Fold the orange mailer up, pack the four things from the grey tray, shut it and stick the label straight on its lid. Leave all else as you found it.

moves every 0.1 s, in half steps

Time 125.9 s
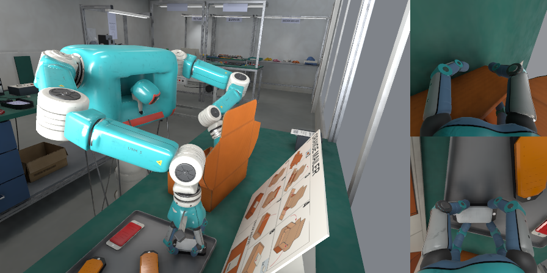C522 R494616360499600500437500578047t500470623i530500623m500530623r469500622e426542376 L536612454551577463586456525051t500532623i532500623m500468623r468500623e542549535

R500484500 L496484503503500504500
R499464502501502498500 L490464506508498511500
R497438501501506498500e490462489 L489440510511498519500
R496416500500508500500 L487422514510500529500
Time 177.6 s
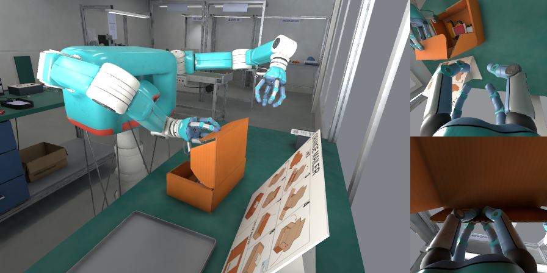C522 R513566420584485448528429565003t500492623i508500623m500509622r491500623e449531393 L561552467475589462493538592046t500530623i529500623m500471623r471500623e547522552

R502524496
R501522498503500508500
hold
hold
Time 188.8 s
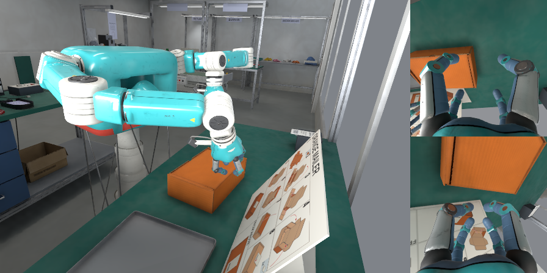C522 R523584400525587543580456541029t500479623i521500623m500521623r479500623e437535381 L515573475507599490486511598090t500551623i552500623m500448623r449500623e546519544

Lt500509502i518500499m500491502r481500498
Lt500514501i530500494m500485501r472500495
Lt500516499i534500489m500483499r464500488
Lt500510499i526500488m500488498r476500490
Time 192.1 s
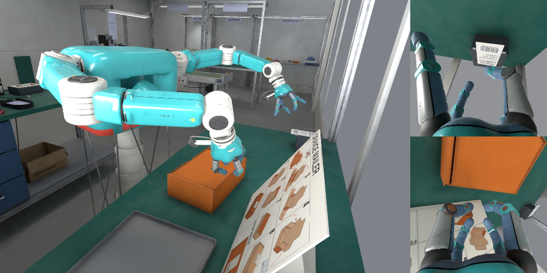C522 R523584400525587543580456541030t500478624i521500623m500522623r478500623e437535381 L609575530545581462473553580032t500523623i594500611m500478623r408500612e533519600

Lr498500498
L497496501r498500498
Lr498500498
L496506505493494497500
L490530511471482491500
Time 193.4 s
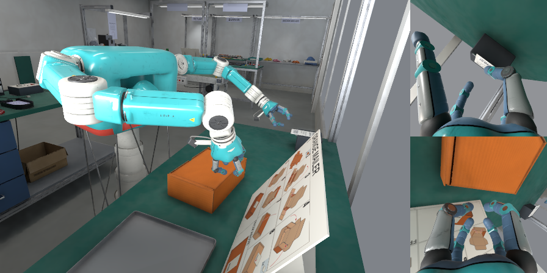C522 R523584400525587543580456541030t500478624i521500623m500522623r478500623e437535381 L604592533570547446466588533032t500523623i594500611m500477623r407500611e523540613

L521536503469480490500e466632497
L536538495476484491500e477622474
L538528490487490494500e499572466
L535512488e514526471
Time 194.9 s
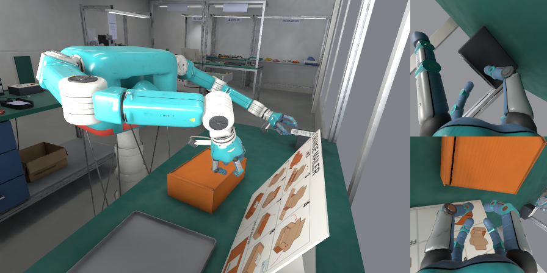C522 R523584400525587543580456541030t500478624i521500623m500522623r478500623e437535381 L615601530578534448469594514032t500523623i594500611m500477623r407500611e522563606

Lt500497500i502500498m500503500r497500497
Lt500495500m500505500
Lt500495500m500505500
Lt500495500m500506500
Lt500495500m500506500
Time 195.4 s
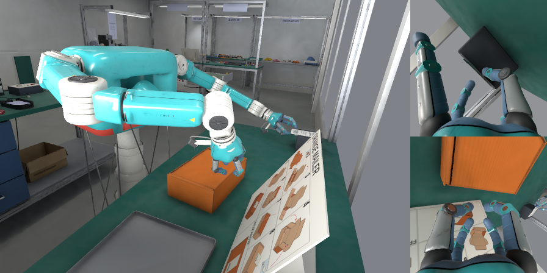C522 R523584400525587543580456541030t500478624i521500623m500522623r478500623e437535381 L615601530578534448469594514021t500517623i593500611m500482623r407500612e522563606

Lt500495500m500506500
Lt500495500m500506500
Lt500495500m500506500
Lt500495500m500506500
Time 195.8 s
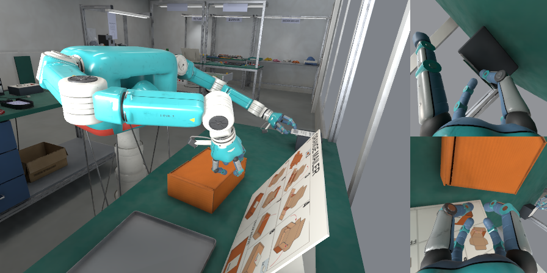C522 R523584400525587543580456541030t500478624i521500623m500522623r478500623e437535381 L615601530578534448469594514009t500511623i593500611m500489624r407500612e522563606

Lt500494500m500506500
Lt500494500m500507499
Lt500498499m500504498
Lt500494496i502500498m500511494r498500498
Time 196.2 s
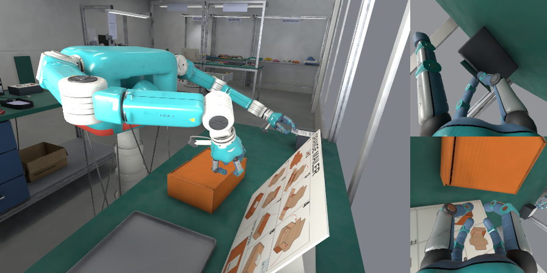C522 R523584400525587543580456541030t500478624i521500623m500522623r478500623e437535381 L615601530578534448469594514000t500506624i593500611m500494624r407500612e522563606

Lt500487492i499500500m500520487r501500500
Lt500483488i497500503m500525482r503500502
Li496500503m500524482r504500503
Li496500503r503500502
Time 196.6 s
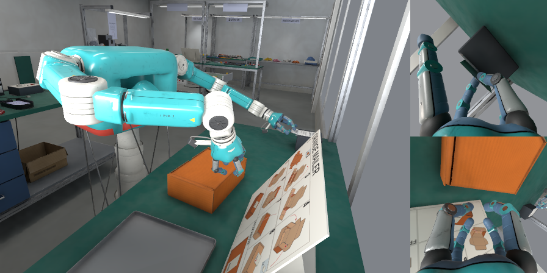C522 R523584400525587543580456541030t500478624i521500623m500522623r478500623e437535381 L615601530578534448469594514000t500505623i589500614m500496623r413500616e522563606

Li496500503
L496492503t500485490i496500503r501500500
L495482502
L492472503
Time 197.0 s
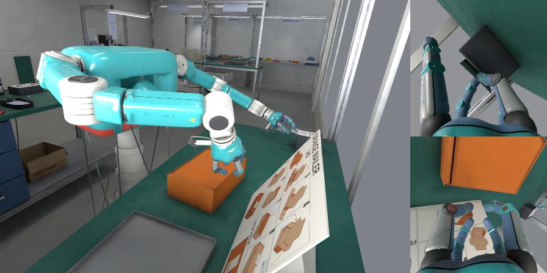C522 R523585400525587543580456541030t500478624i521500623m500522623r478500623e437535381 L615600530578534448469594514000t500504622i585500617m500496623r418500620e522562606

L490464502
L488454506
L481448507
L471448510500502500500
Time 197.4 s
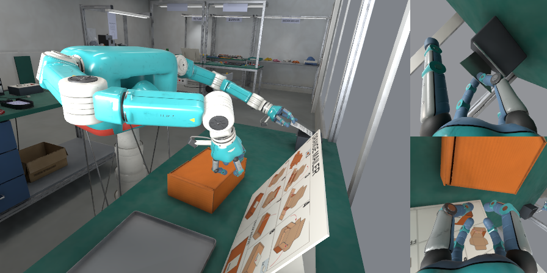C522 R523584400525587543580456541030t500478624i521500623m500522623r478500623e437535381 L613591531579534448469594514000t500504622i584500618m500496623r419500620e522555610

L465448512499502502500
L460446514504502511500
L455442516510502525500
L459448511515500534500
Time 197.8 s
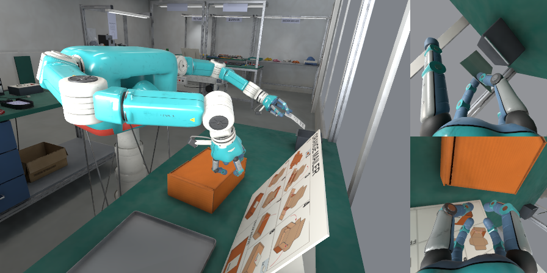C522 R523584400525587543580456541030t500478624i521500623m500522623r478500623e437535381 L604580534574542448461590517000t500504622i584500618m500496623r419500620e521536616

L475458510517498535500
L488466512516498532500
L494470508513500533500
L496472505513500533500
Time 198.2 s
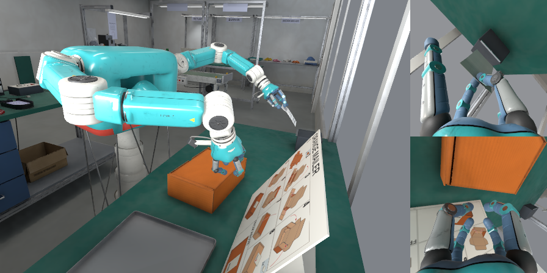C522 R523584400525587543580456541030t500478624i521500623m500522623r478500623e437535381 L601572537562565456439575526000t500504622i584500618m500496623r419500620e522517613

L497472501513500533500
L496480498508502524500e517502484
L496490498504502511500
L497496501
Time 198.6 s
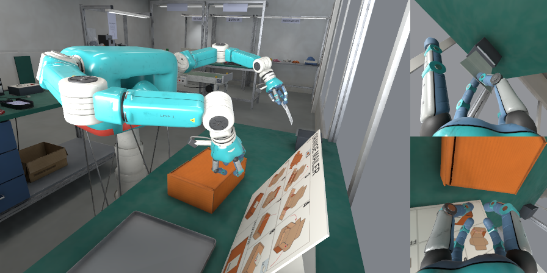C522 R523585400525587543580456541030t500478624i521500623m500522623r478500623e437535381 L600569537549577460428562531000t500504622i584500618m500496623r419500620e524517611

hold
hold
hold
L464498459500502500500
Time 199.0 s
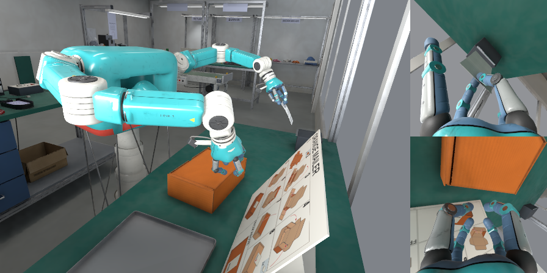C522 R523584400525587543580456541030t500478624i521500623m500522623r478500623e437535381 L600569537549578460428562531000t500504622i584500618m500496623r419500620e524517611

L431498418
L420498404500502500500
L422496405500502500500
L422496405500504500500
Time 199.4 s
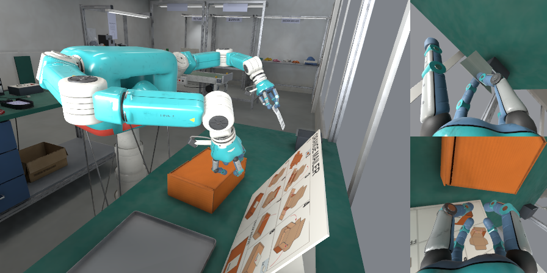C522 R523584400525587543580456541030t500478624i521500623m500522623r478500623e437535381 L582569514548578459428562533000t500504622i584500618m500496623r419500620e530523605

L422498405
L422498405499502502500
L423498406497502501500
L423498406500504500500e542536403
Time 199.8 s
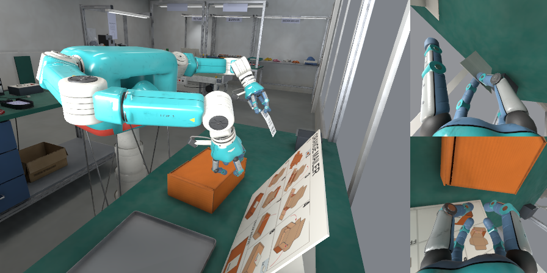C522 R523584400525587543580456541030t500478624i521500623m500522623r478500623e437535381 L567569495547578458429562534000t500504622i584500618m500496623r419500620e540533590

L422498405500504500500e537528391
L422498403
L422498405500502500500
L422498405
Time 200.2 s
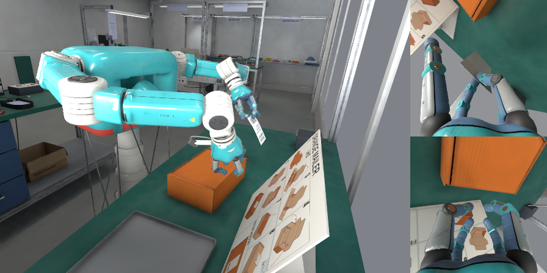C522 R523584400525587543580456541030t500478624i521500623m500522623r478500623e437535381 L548569470547578457430562536000t500504622i584500618m500496623r419500620e547540564

L422496403499504502500
L422496403
L422498405500504500500e478500379
L422498405e467496380
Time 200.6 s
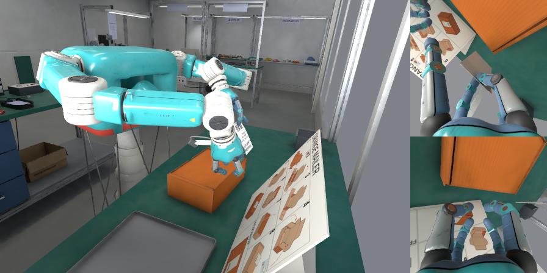C522 R523584400525587543580456541030t500478624i521500623m500522623r478500623e437535381 L531569448546578456431562537000t500504622i584500618m500496623r419500620e544542536

L422498403500502500500e459496387
L422496403499504502500
L425496411
L453498446
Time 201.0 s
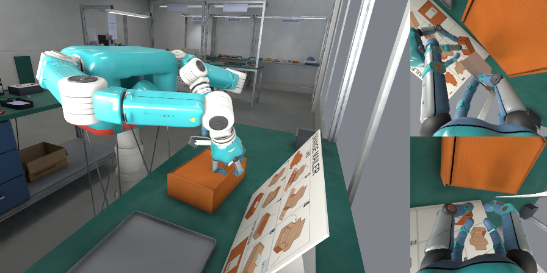C522 R523585400525587543580456541030t500478624i521500623m500522623r478500623e437535381 L516569430544578456431561539000t500504622i584500618m500496623r419500620e534541512

L484498483
hold
hold
B499500500
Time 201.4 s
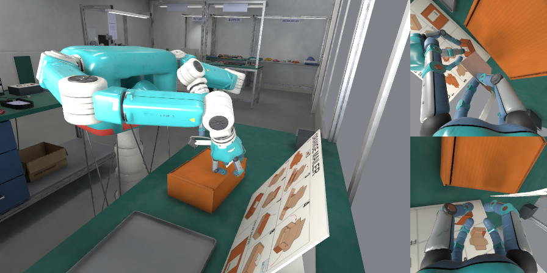C522 R523585400525587543580456541030t500478624i521500623m500522623r478500623e437535381 L514569428545578455431562539000t500504622i584500618m500496623r419500620e532541510

B491500496
B477500491
R493492505500500500500 B469500486
B472500487
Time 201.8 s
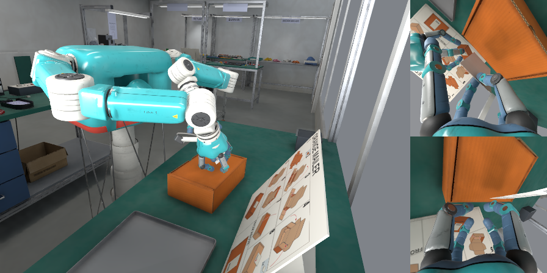C522 R512584404526587543581456539030t500478624i521500623m500522623r478500623e428534386 L504568433544577454432562540000t500504622i584500618m500496623r419500620e525541514

B485499490
hold
hold
hold
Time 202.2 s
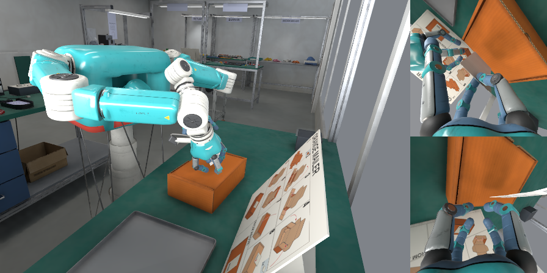C522 R510585403526587543582457537030t500478624i522500623m500522623r478500623e423535388 L502569431543578454432561541000t500504622i584500618m500496623r419500620e522541514

hold
Lt500486491m500524482
hold
hold
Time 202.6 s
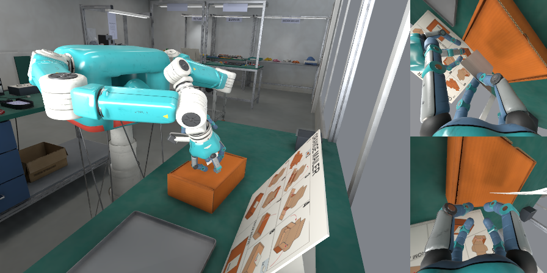C522 R509585403527587542582456538030t500478624i522500623m500522623r478500623e423535388 L502569432543578454433561541000t500504622i584500618m500496623r419500620e522541514

hold
hold
R499498502 L499512502489500481500 B500500500
R500496504 L497528505479500465500
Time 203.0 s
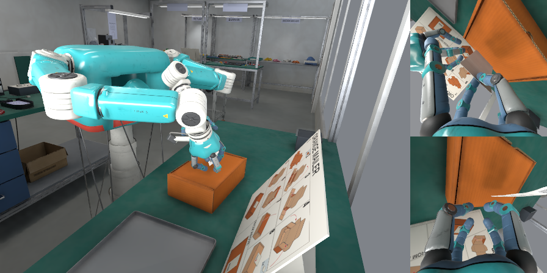C522 R509584404527587542582456538030t500478624i522500623m500522623r478500623e423535388 L502570432547574451436566539000t500504622i584500618m500496623r419500620e522541514

L495532506475500459500
L496532505475498459500
L496534503475498459500e486522491
L495530502476500462500e486518489
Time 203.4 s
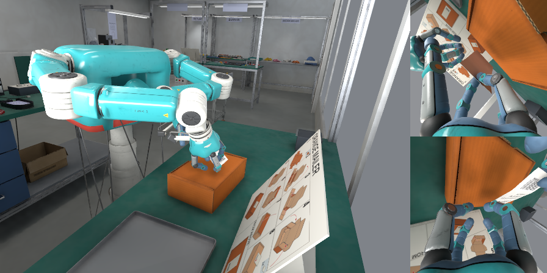C522 R509584404527587542582456538030t500478624i522500623m500522623r478500623e423534389 L502577432566546440461589524000t500504622i584500618m500496623r419500620e520547513

L495516502485500475500
L497504501
L500498500498500499500
hold
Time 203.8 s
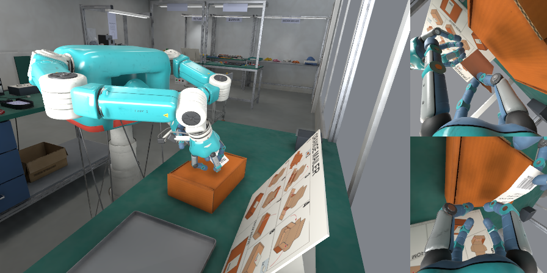C522 R509584404527587542582456538030t500478624i522500623m500522623r478500623e423534388 L501579432570533437471594517000t500504622i584500618m500496623r419500620e519548512

L499496502
L499498502
L505510498
L509524495500502500500
L506530496
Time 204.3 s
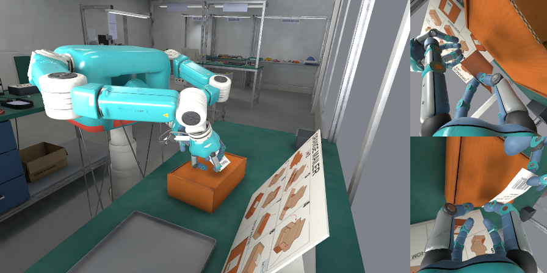C522 R509584404527587542582456538030t500478624i522500623m500522623r478500623e423535388 L502581432570534437471594518000t500504622i584500618m500496623r419500620e519550513

L502532501
L494532504
L490530506e492514498
L489530508
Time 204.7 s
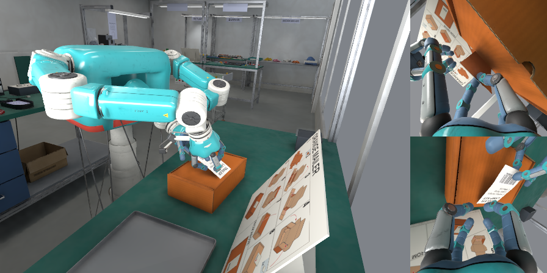C522 R509584404527587542582456538030t500478624i522500623m500522623r478500623e423534388 L502590432569534436471594518000t500504622i584500618m500496623r419500620e518554513

L488526506
L491516505
L496504503
hold
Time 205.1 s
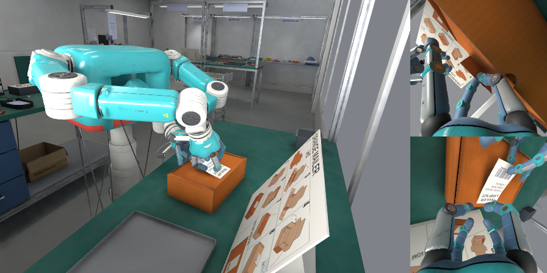C522 R509584404527587542582456538030t500478624i522500623m500522623r478500623e423534389 L501594433569533436471594518000t500504622i584500618m500496623r419500620e517556513

hold
L496498505
L490498506
L488498506
